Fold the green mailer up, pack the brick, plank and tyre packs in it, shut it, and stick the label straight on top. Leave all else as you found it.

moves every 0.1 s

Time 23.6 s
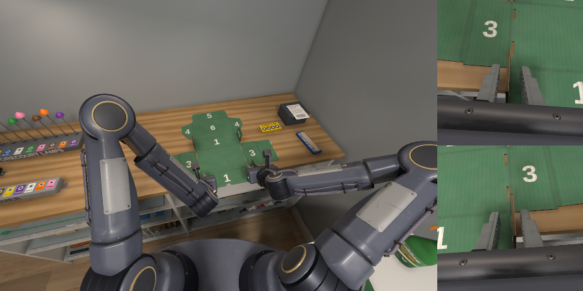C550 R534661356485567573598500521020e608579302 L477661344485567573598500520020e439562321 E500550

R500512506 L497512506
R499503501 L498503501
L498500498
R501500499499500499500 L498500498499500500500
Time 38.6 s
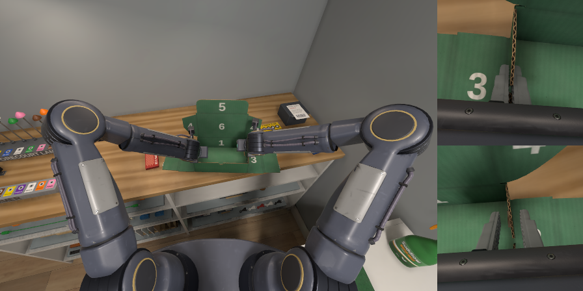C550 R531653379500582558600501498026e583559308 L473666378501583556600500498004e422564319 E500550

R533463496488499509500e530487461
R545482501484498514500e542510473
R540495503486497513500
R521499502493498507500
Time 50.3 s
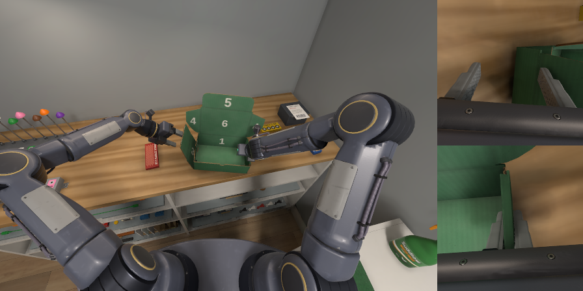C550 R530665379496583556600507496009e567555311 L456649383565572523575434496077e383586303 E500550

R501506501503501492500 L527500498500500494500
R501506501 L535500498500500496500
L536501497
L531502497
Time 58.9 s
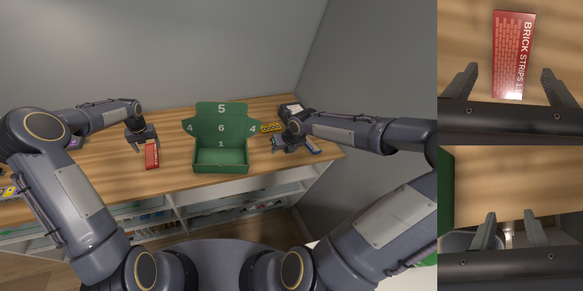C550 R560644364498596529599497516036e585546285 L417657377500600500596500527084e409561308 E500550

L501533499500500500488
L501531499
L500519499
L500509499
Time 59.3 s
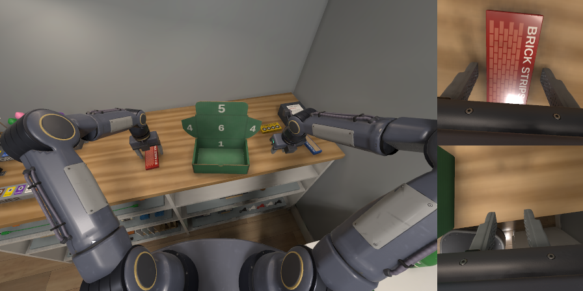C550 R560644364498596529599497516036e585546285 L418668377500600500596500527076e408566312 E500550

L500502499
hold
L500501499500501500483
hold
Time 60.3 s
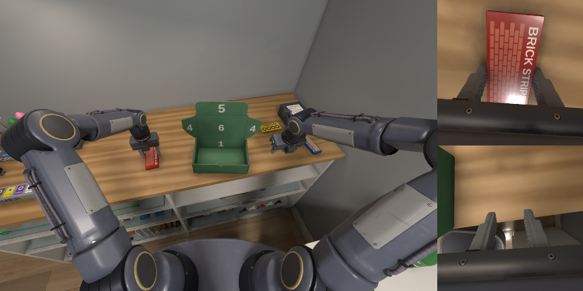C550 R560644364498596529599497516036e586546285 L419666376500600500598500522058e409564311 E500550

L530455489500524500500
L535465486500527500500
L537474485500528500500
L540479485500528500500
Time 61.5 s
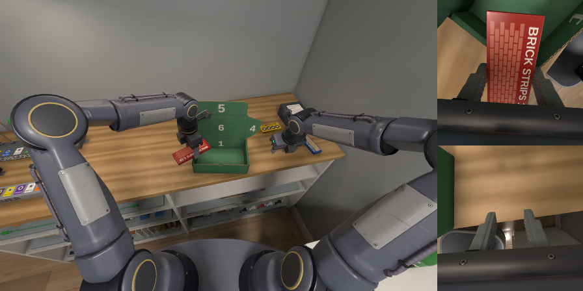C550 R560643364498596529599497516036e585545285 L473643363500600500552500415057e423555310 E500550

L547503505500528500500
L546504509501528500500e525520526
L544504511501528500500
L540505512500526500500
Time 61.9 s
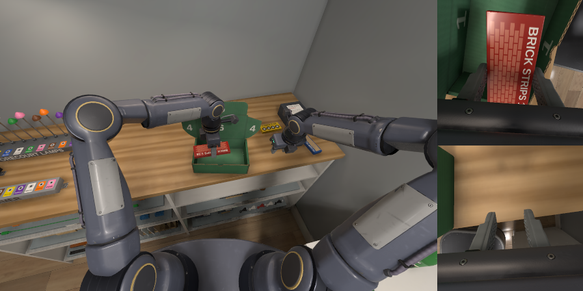C550 R560643364498596529599497516036e585545285 L493645366500600500512500401057e434563321 E500550

L525503508500517499500
L509501502
hold
hold
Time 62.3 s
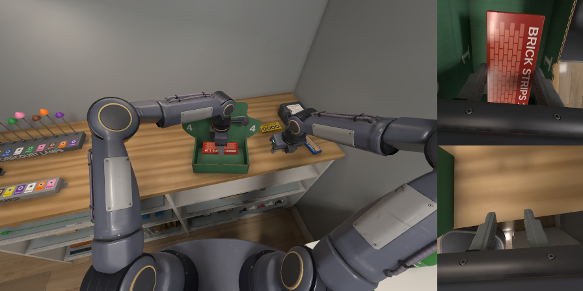C550 R560643364498596529599497516036e585545285 L500646369500600500497500400057e439566324 E500550

hold
hold
L499518499
L498537498
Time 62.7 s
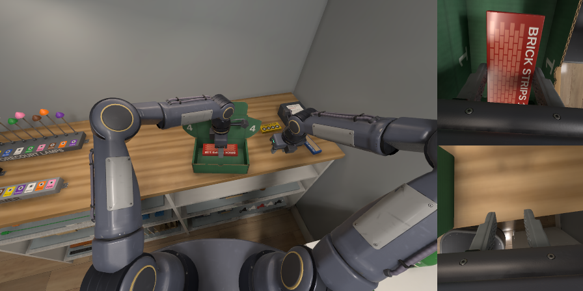C550 R560643364498596529599497516036e585545285 L500652369500600500497500400057e439567325 E500550

L498545498
L499541498
L500529499e503515509
L499515499500500500514e501510506
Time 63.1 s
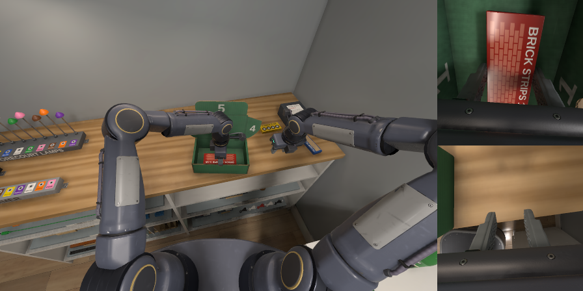C550 R560644364498596529599497516036e585546285 L500667368500600500497500400057e440574329 E500550

L499505499e500505503
Le500502501
hold
hold
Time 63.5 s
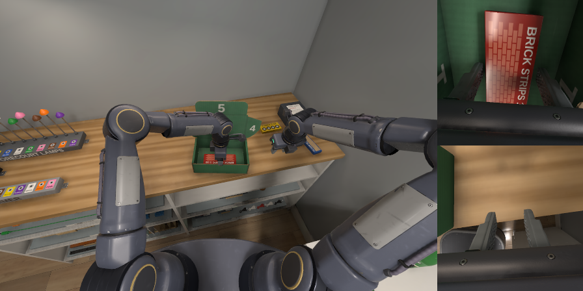C550 R560644364498596529599497516036e585546285 L500668368500600500497500400071e440575330 E500550

L499501499
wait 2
R517503509497498499500 L499482499
R536506518495497499535 L499463499
R544507521494497499500e519521517 L501453500
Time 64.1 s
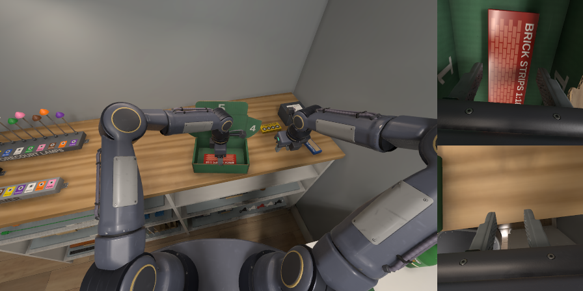C550 R568645368498597525598497518036e588549288 L500660368500600500497500400071e440571327 E500550

R542507519494496499500 L496457498
R542507519494496499500 L477467493500500497500
R542507520495497499500 L456481487500499493500
R542507521494497498500 L443489484500499491500e442485471
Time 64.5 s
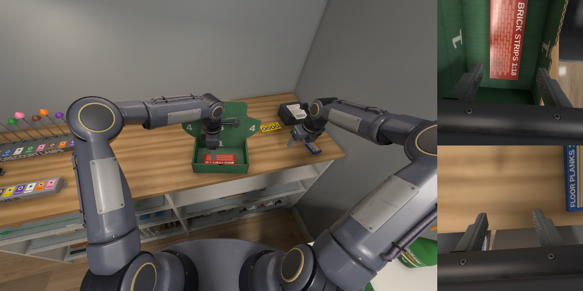C550 R586648377498599516597498524067e595559296 L490646366505600500498500400071e428563319 E500550

R541507520494497498500 L443492484500500492500e446490469
R542507520495497499500 L444494484500500492500
R544508521495496499500 L443495483499500491500
R541511520494496498500 L443496483499500491500
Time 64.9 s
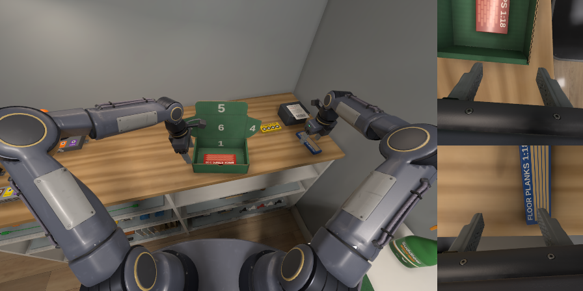C550 R605652386498600506596500529071e598572307 L466643359518598500498501400071e407558303 E500550

R536514518495497498500 L448498485500499492500
R521509511 L468499491500499495500
R507503503499500499500
R501499500500500499500
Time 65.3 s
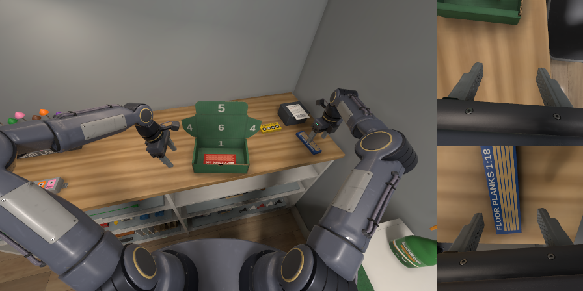C550 R615656391499600501595500532071e597584315 L451643355526597500499501400071e398557293 E500550

L500500499
R499501499
R496516498
R494530498500499500488
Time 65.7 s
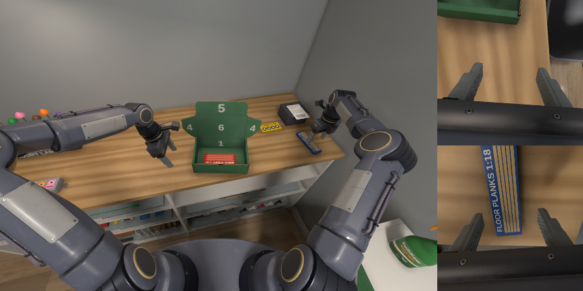C550 R615659391500600501595500532071e598584316 L452643355526597500499500400071e398557293 E500550

R495530499
R498518500
R499508499
hold
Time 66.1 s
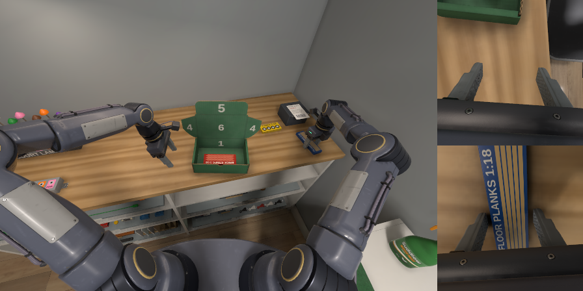C550 R613669391500600501594500533059e598588317 L452643355526597500499500400071e398557293 E500550

R500500499500500500483
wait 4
R499500499500500500497
hold
hold
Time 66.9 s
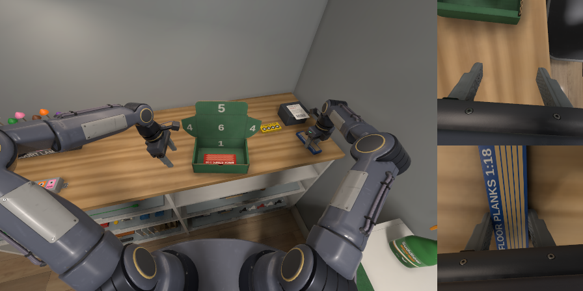C550 R613669391500600501594500533044e598588317 L452643355526597500499500400071e398557293 E500550

R491479494500495500500
R481458488501489500500e501469484
R469454481501484499500
R460466475500481500500
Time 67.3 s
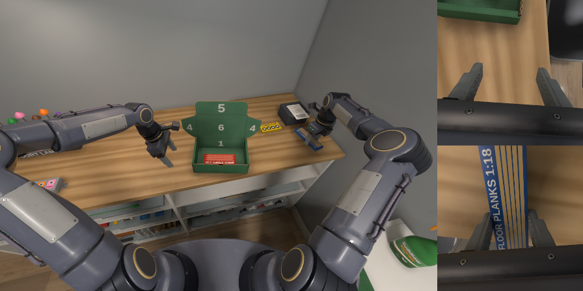C550 R606656387500600502589499546044e598576310 L451643355526597500499500400071e398557293 E500550

R454476473500481500500
R453484472500482500500
R450489472499482500500
R449491473499483500500
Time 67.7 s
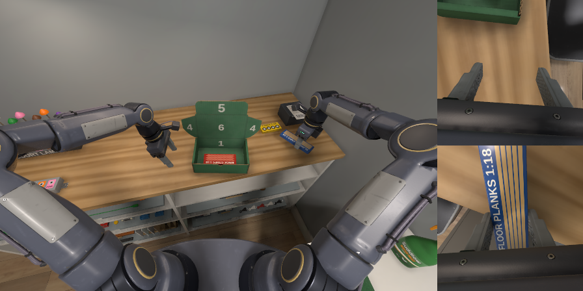C550 R586648375500600501573499569044e595563301 L452643355526597500499500400071e398557293 E500550

R448492474500483500500e492484489
R448492476500484500500e492488493
R447492479500484500500
R446492483500484500500
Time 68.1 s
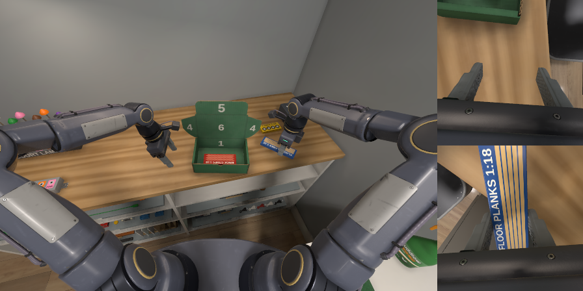C550 R562645365501600502553498585044e591556298 L452643355526597500499500400071e398557293 E500550

R445493487500484501500
R443495491499484501500
R443498497499485500500
R443500503500485500500
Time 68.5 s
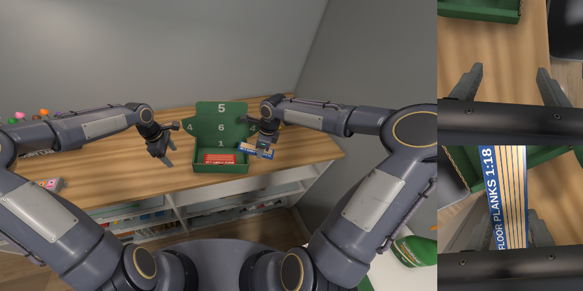C550 R538643362500600501531499595044e583556304 L452643355526597500499500400071e399557293 E500550

R445502507500485500500e476514530
R445503509500486500500e473518532
R445505512500487500500
R448505512501488501500
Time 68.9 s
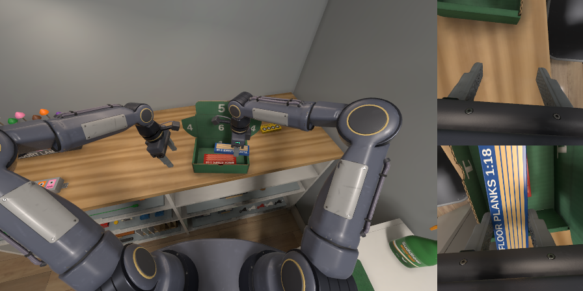C550 R514645366500600501510499599044e570562317 L452643355526597500499500400071e399557293 E500550

R468503507501492501500
R490501502
hold
R502499499
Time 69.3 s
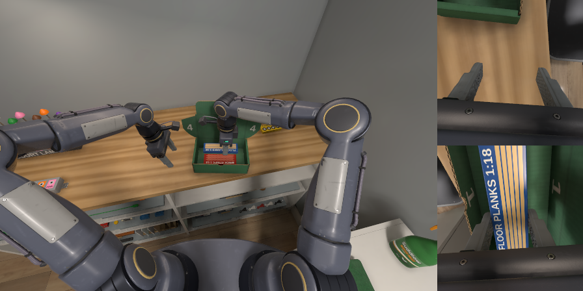C550 R505646368500600501503499600044e564565321 L452643355526597500499500400071e399557293 E500550

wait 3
R501499499
hold
hold
R501515499
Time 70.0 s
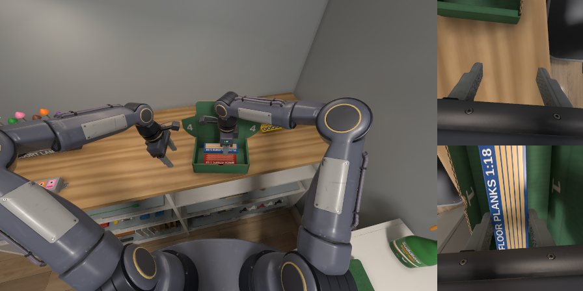C550 R505646368500600501503499600044e565565321 L452643355526597500499500400071e399557293 E500550

R501530500
R501537500
R501535500
R501526499
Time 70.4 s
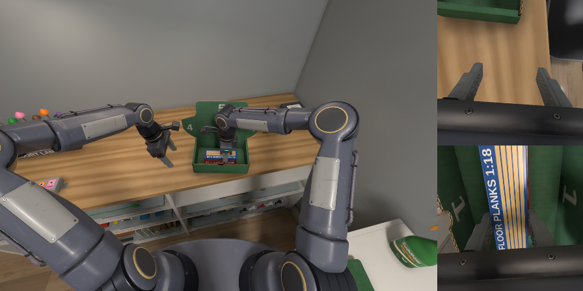C550 R506661369500600501503499600044e564571325 L452643355526597500499500400071e399557293 E500550

R501514499500501500514
R501505499
hold
hold
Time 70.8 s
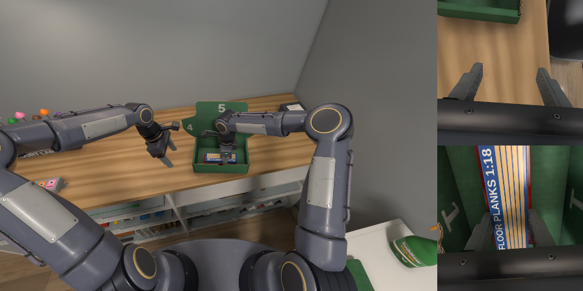C550 R506664369500600501504499600044e563572326 L452643355526597500499500400071e399557293 E500550

hold
hold
hold
hold
R500484499e503497497
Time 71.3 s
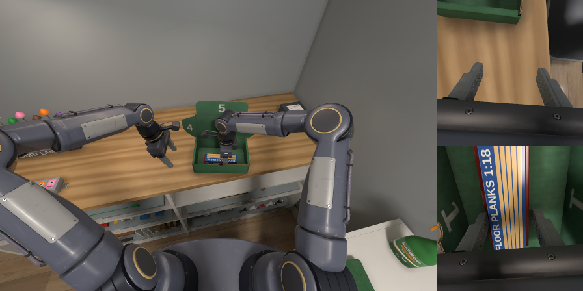C550 R506664368500600501504499600058e563572326 L452643355526597500499500400071e399557293 E500550

R500469499
R501461499
R504462498
R520467495500499499500
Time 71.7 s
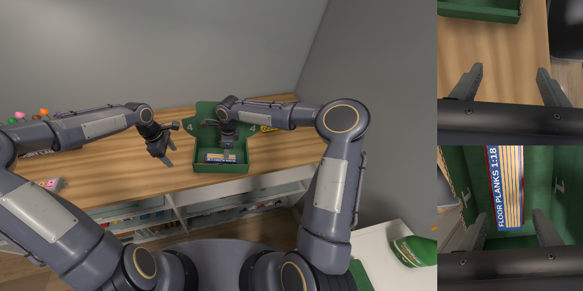C550 R507648368500600501504499600058e565566322 L452643355526597500499500400071e399557293 E500550

R538472491501498499500
R550477490501497499500
R552481491501497499518e532486474
R553484495501498498500e529490475
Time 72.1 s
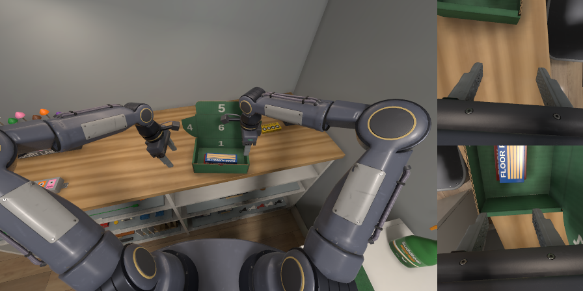C550 R528639365502600503500497600059e578558310 L452643355526597500499500400071e399557293 E500550

R553485500501498498500
R553487508500497497500
R550490516501496497500
R544495528502495497500
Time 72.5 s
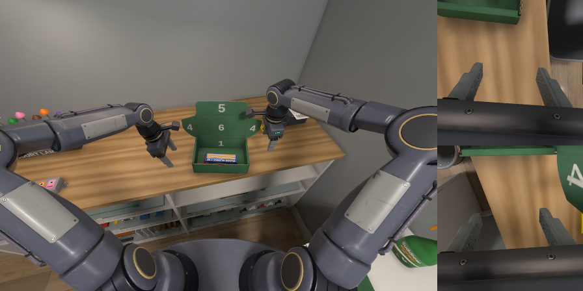C550 R550634370505600505495495600076e586556302 L452643355526597500499500400071e399557293 E500550

R536499538502495496500
R527506547502495496500
R517511550502495496500
R509515552502494496500
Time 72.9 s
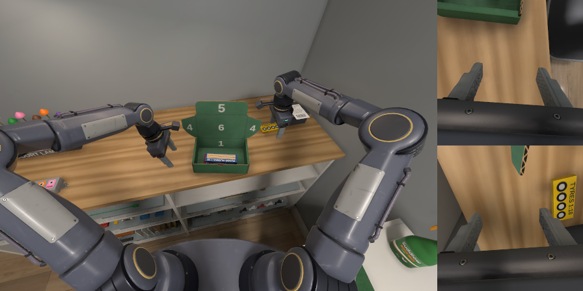C550 R561637390510599507486494599076e585565312 L452643355526597500499500400071e399557293 E500550

R504518552503494496500
R500520551504494496500e474538538
R497523550504494495500e469543536
R494530545503493495500
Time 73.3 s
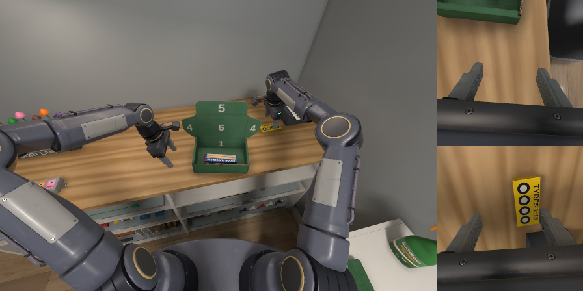C550 R562646412515598512477492597076e574581327 L452643355526597500499500400071e399557293 E500550

R493533538503494496500
R494522522503496497500
R497507507
hold
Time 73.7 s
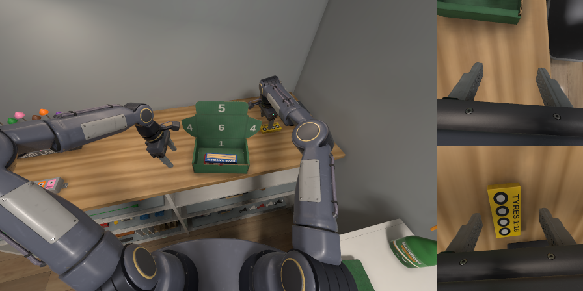C550 R560654420518597515472491595076e565592334 L452643355526597500499500400071e399557293 E500550

hold
hold
hold
R498500499
hold
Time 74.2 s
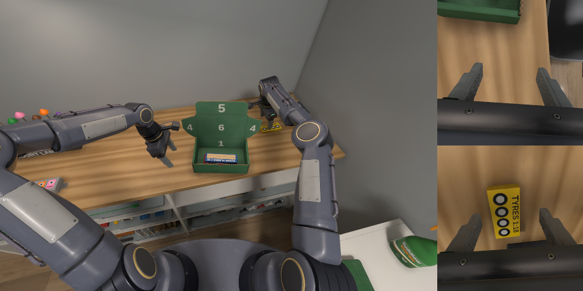C550 R560654420518597515472490595076e565592334 L452643355526597500499500400071e399557293 E500550

hold
hold
R497518496500501500500
R495536495500501500488
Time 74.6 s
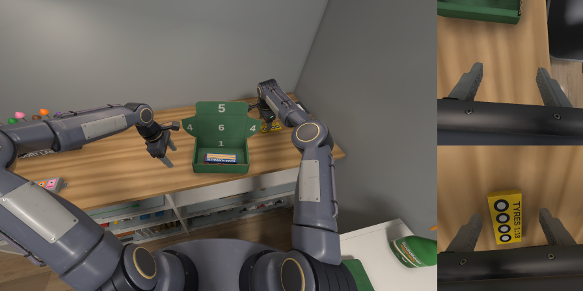C550 R559660420518597515472490596076e565593335 L452643355526597500499500400071e399557293 E500550

R497533496
R500520498
R500508499
hold
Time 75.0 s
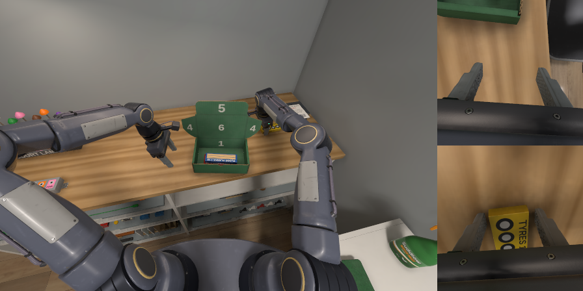C550 R558667419518597515473490596064e566597335 L452643355526597500499500400071e399557293 E500550

R500502499500500500483
hold
hold
hold
R500501500501500501496
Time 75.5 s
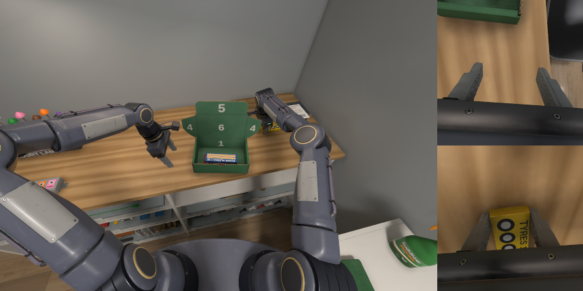C550 R558667419518597514473491596050e566597336 L452643355526597500499500400071e399557293 E500550

hold
hold
R504480492501501500500
R508459484501502500500
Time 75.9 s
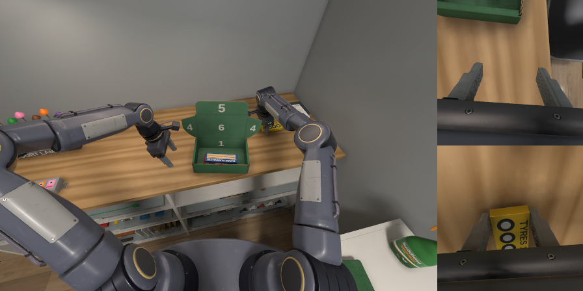C550 R559662417518597515474490596050e567594334 L452643355526597500499500400071e399557292 E500550

R512450473500502500500
R511456465499502501500e528462475
R509461459500503501500
R505466455500503500500
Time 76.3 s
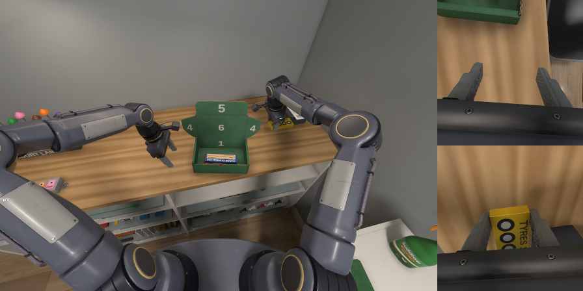C550 R563644402518597515477489597050e579576323 L452643355526597500499500400071e398557293 E500550

R499470452499502500500
R494474450499502500500
R486478450499503500500
R478484452499503500500
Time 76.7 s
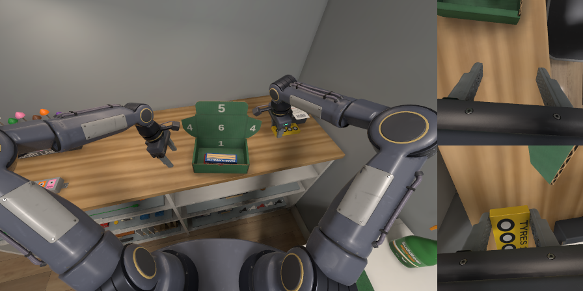C550 R559634381519597514481490598050e584560307 L452643355526597500499500400071e398557293 E500550

R468490457499503500500e496482482
R460497464499504500500e492490493
R454503473499504500500
R448507480500504500500
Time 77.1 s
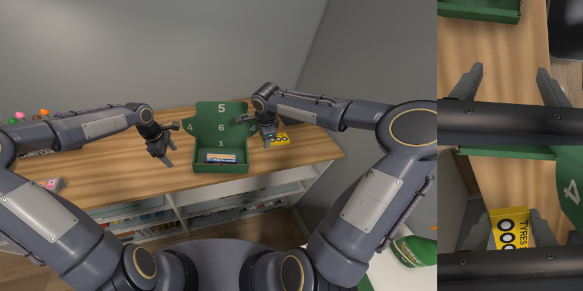C550 R541633368520597512486490599050e581554303 L452643355526597500499500400071e399557293 E500550

R446510487500505501500
R447511492500505501500
R446512497500504500500
R446512501500504500500e464516528
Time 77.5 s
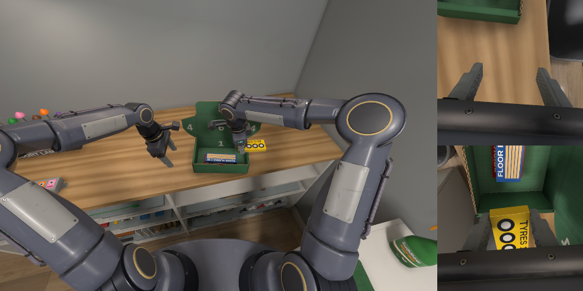C550 R518639365521597511493490599050e568556312 L452643355526597500499500400071e399557293 E500550

R446512503500505501500e462519527
R447512505500505501500e459520523
R448512507501504500500e456520520
R451511507501504500500
